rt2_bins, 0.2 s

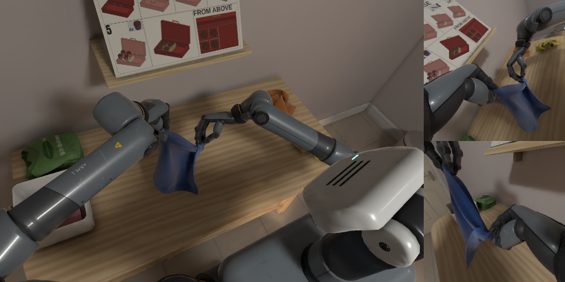R 516 -59 1005, -32 58 -75, 87 49 0, 0, tips 17 46 120, 25 59 125, 6 58 125, -13 52 121. L 512 79 1142, 0 -12 -99, -70 70 -8, 0, tips 16 -43 124, 24 -54 126, 6 -52 125, -13 -47 121. Base. Camera 66 227 1757, 48 -34 -81, -46 -88 10

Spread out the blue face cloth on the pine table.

0 129 135 123 134 132 121 255 128 128 128 128 128 128 128 128 128 128 128 128 127 126 132 133 122 128 255 128 128 128 128 128 128 128 128 128 128 128 128 128 128 128
